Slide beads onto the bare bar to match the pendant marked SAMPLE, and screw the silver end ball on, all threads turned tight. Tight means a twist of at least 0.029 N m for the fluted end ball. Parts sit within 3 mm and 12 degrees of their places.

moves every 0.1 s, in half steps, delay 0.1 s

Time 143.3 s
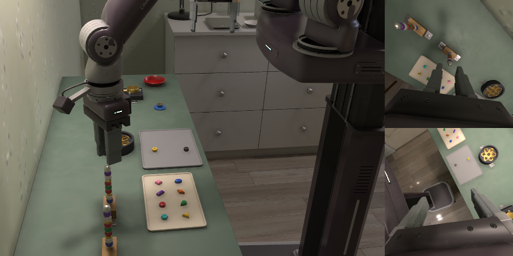C528 R516578538497590457401503514094e555469575 L465610433500600500438500579030e513505456

L525452511
L513474506
L506492503
hold
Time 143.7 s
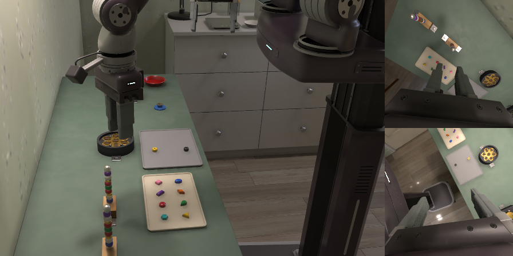C528 R516578539497590457401503514094e555469575 L469602435500600500438500579030e517499458

hold
hold
hold
hold
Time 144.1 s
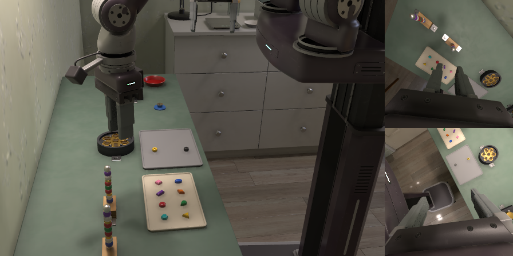C528 R516578538497590457401503514094e555469575 L469602435500600500438500579030e517499458

hold
hold
hold
hold
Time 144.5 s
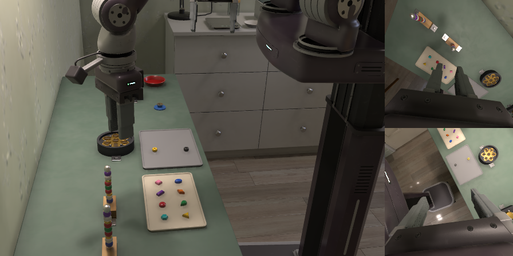C528 R516578538497590457401503514094e555469575 L469602435500600500438500579030e517499458

hold
hold
hold
hold
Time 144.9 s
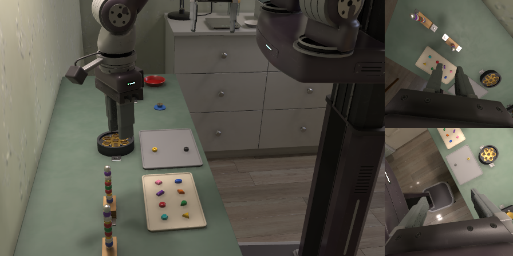C528 R516578538497590457401503514094e555469575 L469602435500600500438500579030e517499458

done
